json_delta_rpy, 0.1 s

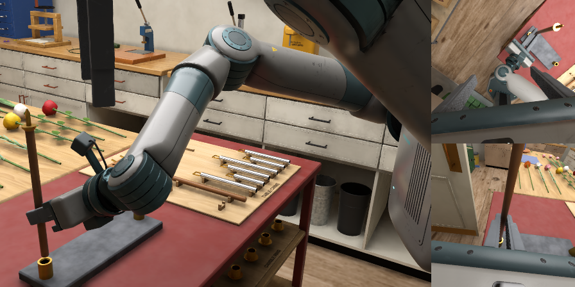R 772 88 148, 78 -39 -48, -45 -89 0, 12. L 620 207 418, 0 -1 -100, 42 -91 0, 128. Base. Camera 431 755 550, 6 -94 -35, -100 -8 5

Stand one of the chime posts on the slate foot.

{"right": {"position": {"x": 0.1, "y": 0.5, "z": -1.4}, "grip": 0.00}}
